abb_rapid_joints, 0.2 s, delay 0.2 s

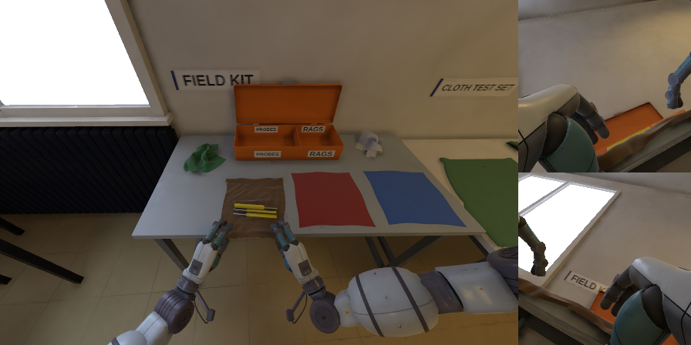R joints 71 49 -119 115 -87 -82 127, 508 -66 816, 85 40 -35, 31 16 94, 57, tips 22 19 153, 29 96 155, 6 96 155. L joints -2 33 -22 116 32 27 -14, 507 117 823, 85 -40 -35, -32 15 -94, 54, tips 22 -20 153, 30 -94 155, 6 -95 154. Torso joints 482. Base. Head 0 45. Camera 196 0 1448, 71 0 -71, 0 -100 0
T_ROB_R: MoveAbsJ [70.8,48.6,-118.8,115.2,-86.8,-81.6,127.0], vmax, fine, tool0;
T_ROB_R: g_MoveTo 57.2;
T_ROB_R: Set_thumb [21.6,18.6,153.1];
T_ROB_R: Set_index [29.4,96.0,154.6];
T_ROB_R: Set_middle [5.9,96.4,154.6];
T_ROB_L: MoveAbsJ [-1.5,32.8,-21.9,116.1,32.0,27.2,-14.0], vmax, fine, tool0;
T_ROB_L: g_MoveTo 54.3;
T_ROB_L: Set_thumb [21.6,-19.7,153.3];
T_ROB_L: Set_index [29.6,-93.5,154.7];
T_ROB_L: Set_middle [5.7,-95.4,154.4];
Set_torso [482.1];
Set_base [0.0,0.0,0.0];
Set_head [0.1,45.1];

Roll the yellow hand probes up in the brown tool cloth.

T_ROB_R: MoveAbsJ [70.9,49.6,-119.1,117.5,-85.4,-80.4,125.3], vmax, fine, tool0;
T_ROB_R: g_MoveTo 43.2;
T_ROB_R: Set_thumb [21.7,25.2,153.1];
T_ROB_R: Set_index [29.4,87.8,154.6];
T_ROB_R: Set_middle [5.9,88.1,154.6];
T_ROB_L: MoveAbsJ [-3.3,32.7,-20.6,118.3,32.6,24.3,-15.0], vmax, fine, tool0;
T_ROB_L: g_MoveTo 40.9;
T_ROB_L: Set_thumb [21.6,-26.0,153.3];
T_ROB_L: Set_index [29.6,-86.9,154.7];
T_ROB_L: Set_middle [5.7,-86.9,154.4];
